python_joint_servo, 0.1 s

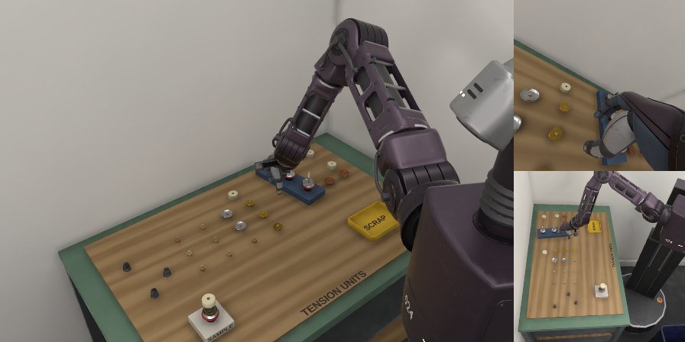R joints -5 118 -59 111 39 -38 140, 228 -587 100, -1 0 -100, 12 -99 0, 38, tips 12 14 105, 20 65 106, 5 65 105, -8 34 55, -18 33 50. Torso joints 730. Base. Camera 377 370 837, -9 -81 -58, -99 12 -2
arm.servo_j([-0.091, 2.066, -1.034, 1.941, 0.673, -0.656, 2.448])
arm.gripper.move(0.038)
arm.move_thumb(0.012, 0.014, 0.105)
arm.move_index(0.020, 0.065, 0.106)
arm.move_middle(0.005, 0.065, 0.105)
arm.move_ring(-0.008, 0.034, 0.055)
arm.move_little(-0.018, 0.033, 0.050)
torso.move(0.730)
base.move(0.000, 0.000, 0.000)

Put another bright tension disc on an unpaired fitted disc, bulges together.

arm.servo_j([-0.172, 1.962, -0.787, 1.928, 0.775, -0.836, 2.346])
arm.gripper.move(0.039)
arm.move_thumb(0.013, 0.013, 0.105)
arm.move_index(0.020, 0.065, 0.105)
arm.move_little(-0.017, 0.033, 0.050)
